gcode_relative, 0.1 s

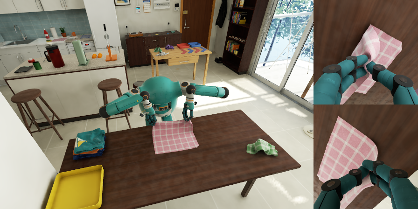R 396 -121 144, 20 17 -96, -81 -52 -26, 0, tips 0 -3 144, 12 2 146, -12 7 146. L 407 143 145, 20 -13 -97, 91 38 14, 0, tips 0 8 145, 12 -5 147, -12 -5 146. Base. Camera 1296 -240 959, -81 14 -58, 20 98 -5

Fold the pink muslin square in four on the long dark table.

T1 G91 G1 X3.9 Y-0.3 Z-5.1
T2 G91 G1 X4.0 Y-0.9 Z-4.1
